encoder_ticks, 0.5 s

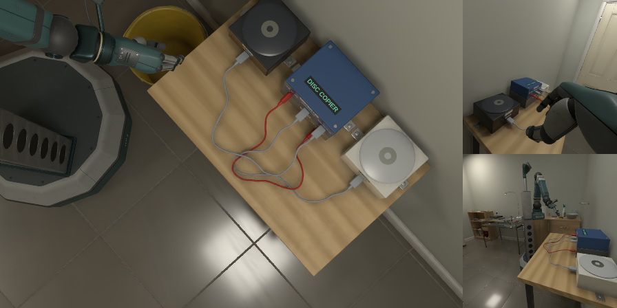R joints 87 8 138 -25 36, 116 -502 191, 37 -42 -83, -43 -87 25, 20, tips 15 23 124, 15 72 125, 6 43 74. Torso joints 587. Base. Camera -185 -677 1373, 10 1 -100, 17 -99 1
3041,2140,3618,1763,2454,20,15,23,124,15,72,125,6,43,74,587,0,0,2048

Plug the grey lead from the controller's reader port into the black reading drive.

done
